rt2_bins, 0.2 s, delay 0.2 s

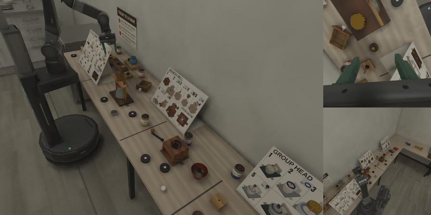R 372 -312 329, 6 -13 -99, -81 57 -12, 68. Base. Camera -330 -1575 982, 55 54 -64, 74 -67 7

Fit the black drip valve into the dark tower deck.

0 161 136 118 115 123 151 98 128 128 128
